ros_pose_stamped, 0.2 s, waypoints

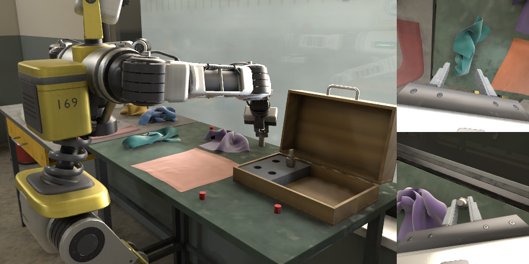R 663 7 811, 47 33 -82, 57 -82 0, 23. L 359 324 913, 0 0 -100, 0 -100 0, 60. Base. Camera -343 -896 1207, 59 76 -28, 78 -62 -1
right_pose: {position: {x: 0.6633, y: 0.0068, z: 0.8114}, orientation: {x: -0.910, y: -0.284, z: -0.288, w: 0.090}}
right_gripper: {position: 0.0233}
left_pose: {position: {x: 0.3595, y: 0.3243, z: 0.9132}, orientation: {x: 1.000, y: -0.001, z: 0.002, w: 0.002}}
left_gripper: {position: 0.0599}
base: {forward: 0.0000, left: 0.0000, turn_left: 0.000}

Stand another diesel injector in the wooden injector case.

right_pose: {position: {x: 0.6599, y: 0.0048, z: 0.8346}, orientation: {x: -0.911, y: -0.284, z: -0.286, w: 0.091}}
right_gripper: {position: 0.0001}
left_pose: {position: {x: 0.3599, y: 0.3240, z: 0.9127}, orientation: {x: 1.000, y: 0.000, z: 0.000, w: 0.000}}
base: {forward: -0.0005, left: -0.0001, turn_left: 0.000}
